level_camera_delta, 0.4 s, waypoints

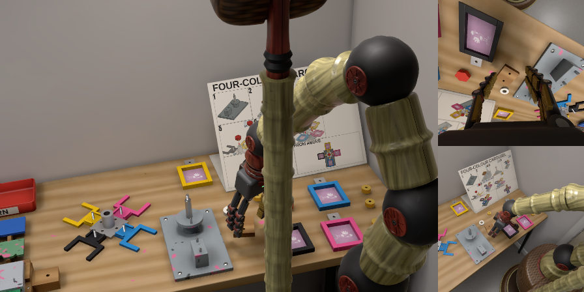R 23 994 1208, -14 97 21, -78 2 -62, 71. Camera 1059, -3 54 84, 100 5 0

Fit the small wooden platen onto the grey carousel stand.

R492505520508556503500
